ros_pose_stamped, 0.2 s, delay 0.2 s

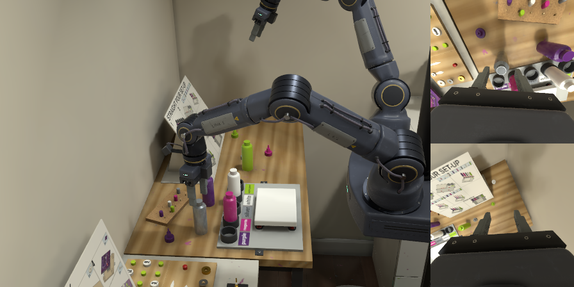R 551 -480 414, 40 -9 -91, -22 -97 0, 52. L 607 212 132, 0 0 -100, -23 -97 0, 56. Base. Camera 226 1345 951, 24 -85 -48, -97 -24 -6
right_pose: {position: {x: 0.5506, y: -0.4799, z: 0.4138}, orientation: {x: 0.972, y: -0.110, z: 0.206, w: 0.023}}
right_gripper: {position: 0.0517}
left_pose: {position: {x: 0.6066, y: 0.2118, z: 0.1320}, orientation: {x: 0.994, y: -0.114, z: -0.001, w: 0.000}}
left_gripper: {position: 0.0561}
base: {forward: 0.0000, left: 0.0000, turn_left: 0.000}

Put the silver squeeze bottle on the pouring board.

right_pose: {position: {x: 0.5506, y: -0.4797, z: 0.4138}, orientation: {x: 0.972, y: -0.110, z: 0.206, w: 0.023}}
left_pose: {position: {x: 0.6066, y: 0.2128, z: 0.1100}, orientation: {x: 0.994, y: -0.114, z: -0.001, w: 0.000}}
base: {forward: 0.0001, left: 0.0000, turn_left: 0.000}
